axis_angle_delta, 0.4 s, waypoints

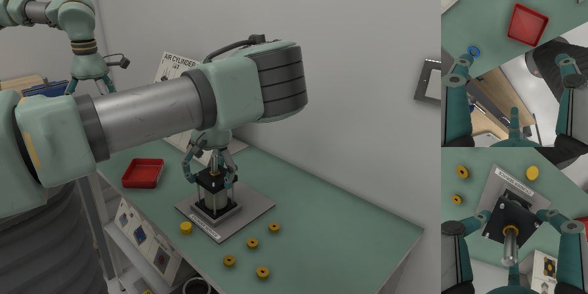R 512 -91 115, -1 0 -100, 4 100 0, 85, tips 0 -52 146, 45 24 146, -44 23 146. L 411 254 223, 0 0 -100, 0 -100 0, 142, tips 0 82 147, 71 -41 147, -71 -41 147. Base. Camera 81 -571 566, 60 63 -50, 71 -70 -3

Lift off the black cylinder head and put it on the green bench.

right position: 0.0 0.0 0.6; gripper: 6.8; thumb: 0.0 1.8 -0.2; index: -2.8 -1.2 -0.6; middle: 2.8 -1.2 -0.6
left position: 0.0 0.0 0.0
base: 0.0 0.0 0.0
